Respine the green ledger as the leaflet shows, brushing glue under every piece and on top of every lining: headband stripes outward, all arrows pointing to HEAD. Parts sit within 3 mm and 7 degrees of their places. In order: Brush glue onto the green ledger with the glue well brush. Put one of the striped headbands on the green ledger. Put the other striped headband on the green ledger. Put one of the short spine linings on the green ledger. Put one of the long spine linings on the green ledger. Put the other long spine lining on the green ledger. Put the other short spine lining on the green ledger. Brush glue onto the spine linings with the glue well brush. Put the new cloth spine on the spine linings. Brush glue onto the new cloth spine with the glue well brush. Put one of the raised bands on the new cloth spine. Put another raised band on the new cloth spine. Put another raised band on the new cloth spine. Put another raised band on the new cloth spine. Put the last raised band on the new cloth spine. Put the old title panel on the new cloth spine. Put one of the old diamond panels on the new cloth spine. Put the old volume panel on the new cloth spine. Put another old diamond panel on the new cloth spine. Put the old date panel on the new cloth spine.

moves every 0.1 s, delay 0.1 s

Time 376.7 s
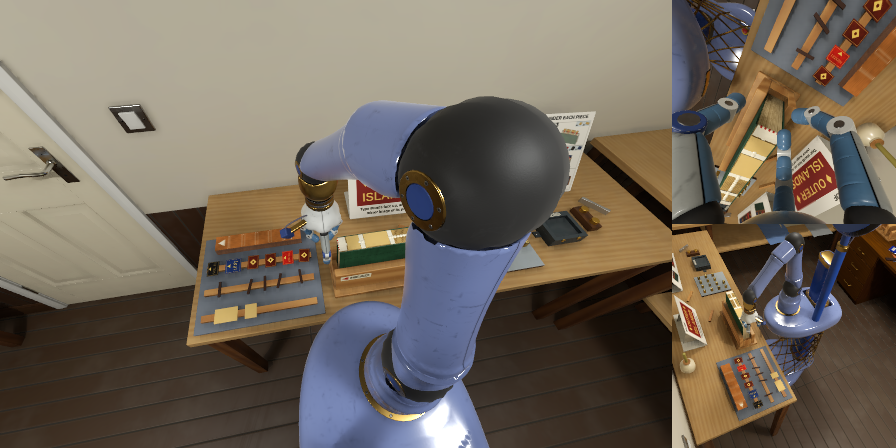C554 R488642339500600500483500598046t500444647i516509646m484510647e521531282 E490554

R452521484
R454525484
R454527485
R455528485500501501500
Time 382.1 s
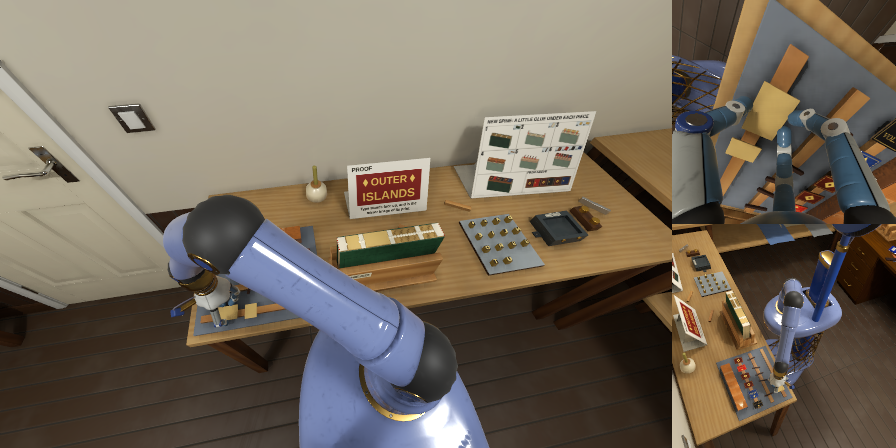C554 R417693316499600500483500599034t500452647i511507647m488507646e465568295 E490554

R501486500
R508481502
R515479504
R520480506500500499500
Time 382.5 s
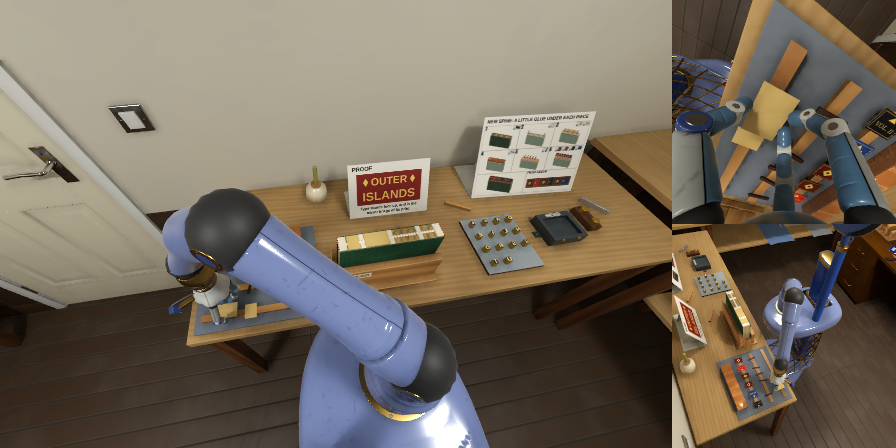C554 R419687317499600500483500599034t500452647i512507647m488507646e468564294 E490554

R522481507
R522482507
R522482507
R523483508
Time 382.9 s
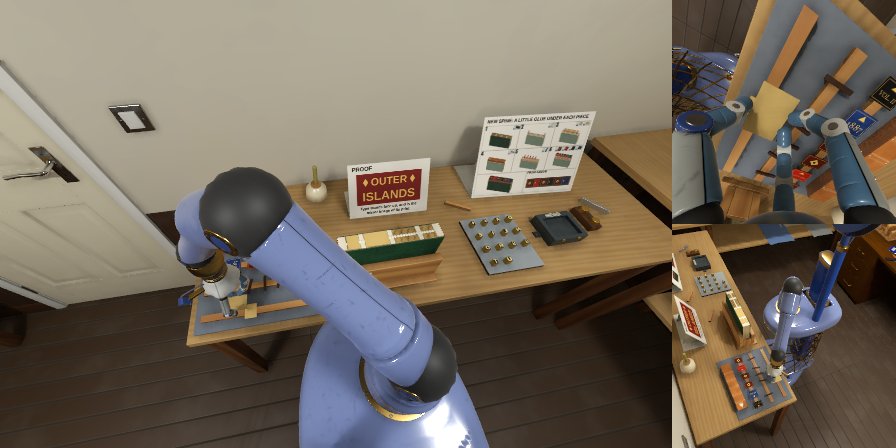C554 R428679319500600500483500599034t500452647i512507647m488507646e475556294 E490554

R523483507
R523482507
R522482507
R522482507
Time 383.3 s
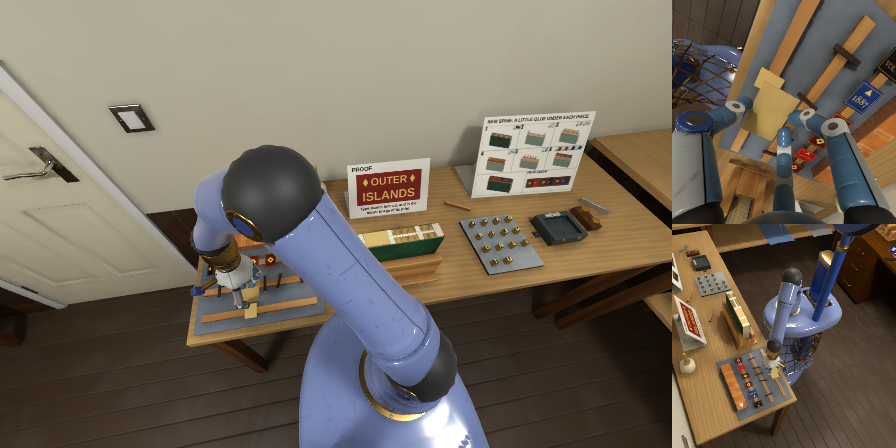C554 R438672322500600500483500599034t500452647i512507647m488507646e483549294 E490554

R523482507
R523482507
R523483507
R522483507
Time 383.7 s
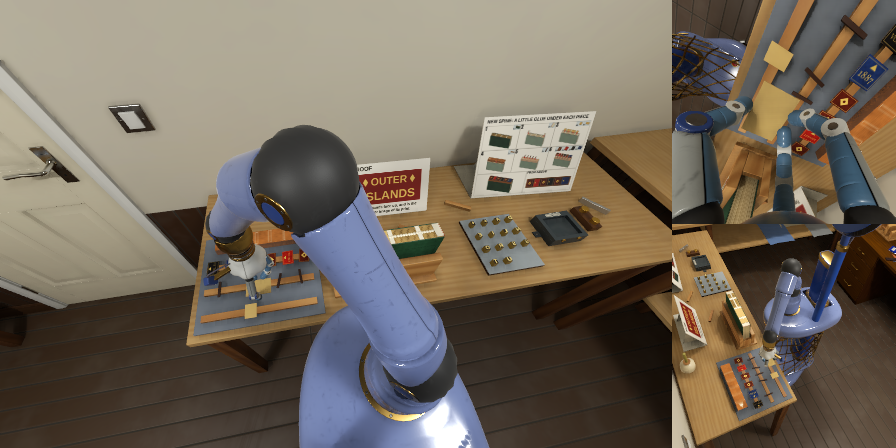C554 R447664325500600500483500599034t500452647i512507647m488507646e492544293 E490554

R523483507
R523482507
R523482507
R522482507
